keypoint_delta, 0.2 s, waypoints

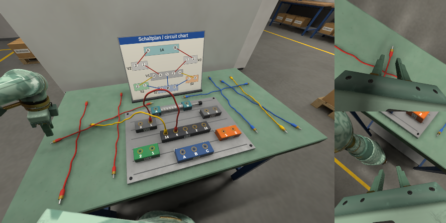R 432 317 25, -39 90 19, 43 -1 90, 34. L -481 411 278, -25 95 -17, -54 1 84, 32. Base. Head 6 47. Camera 498, 0 74 68, 100 0 0

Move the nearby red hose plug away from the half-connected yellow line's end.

R500500500 L488531495493498507496499498 B500500500
